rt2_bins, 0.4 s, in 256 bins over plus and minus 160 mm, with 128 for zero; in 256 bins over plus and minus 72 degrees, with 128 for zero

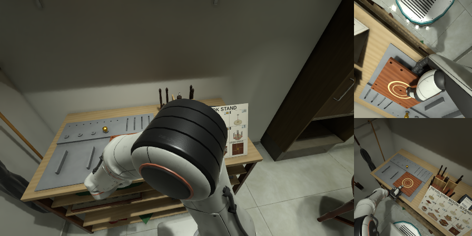R 488 310 890, 95 0 -30, -30 0 -95, 35, tips 22 44 177, 34 100 178, 9 99 179, -14 57 94, -31 56 84. Base. Camera 22 142 1567, 72 -14 -67, -19 -98 0

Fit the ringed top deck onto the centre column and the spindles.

0 124 128 131 128 113 128 214 128 135 126 127 124 127 128 125 127 128 128 127 128 128 128 128 128 128
